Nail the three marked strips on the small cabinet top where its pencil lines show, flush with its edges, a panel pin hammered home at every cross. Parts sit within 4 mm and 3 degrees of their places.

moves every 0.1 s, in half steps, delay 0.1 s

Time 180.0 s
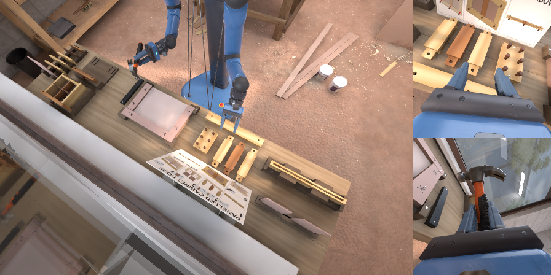C570 R389696437425490435499401517029e434703556 L513720339473564428406500535060e524716453

R504550492515500503500
R493338526446500499500
R499442511483500498500
R508652478550500502500
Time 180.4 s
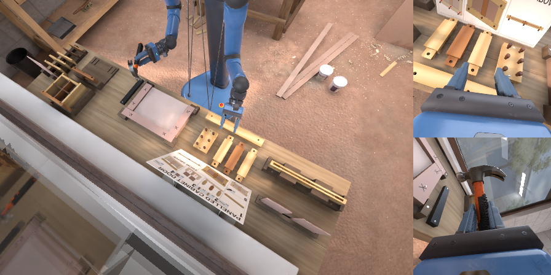C570 R389696437425490435499401516029e434703556 L513720339473564428406500535060e524716453

R504614479534500504500
R497456500482498499500
R496428508479498496500
hold
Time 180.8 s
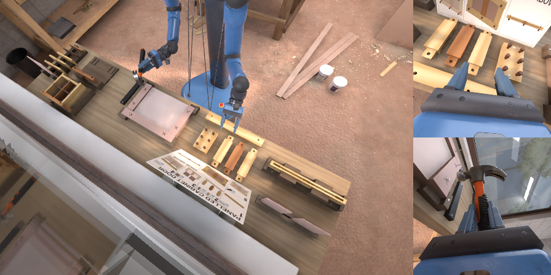C570 R389708435426498433499400504029e433705553 L513720339473564428406500535060e524716454

hold
R500496500497500502500
hold
hold
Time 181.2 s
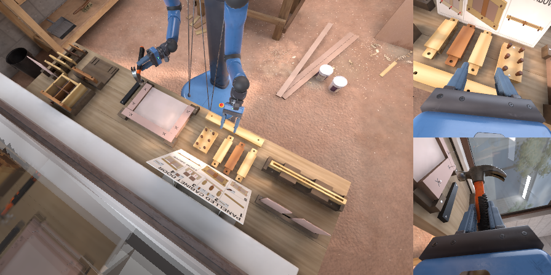C570 R389706435425497434500400506028e434704554 L513720339473564428406500535060e524716453

hold
hold
hold
hold
R502496499
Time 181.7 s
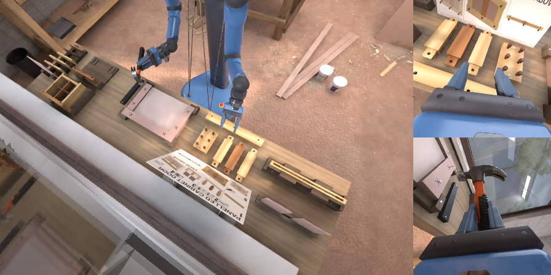C570 R389706435425496434500400506028e434704554 L513720339473564428406500535060e524716453

hold
hold
hold
R502430516475506507500
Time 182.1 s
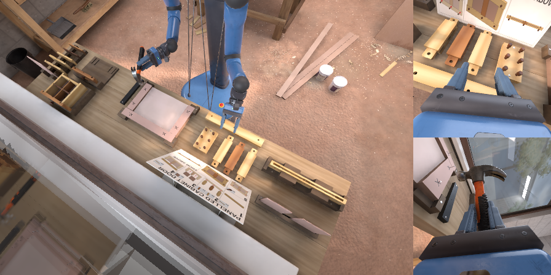C570 R389706435425496434500400506028e433704554 L513720339473564428406500535060e524716453

R505396526463512511500
R510544497513508507500
R514694466564502503500
R503552490515500503500
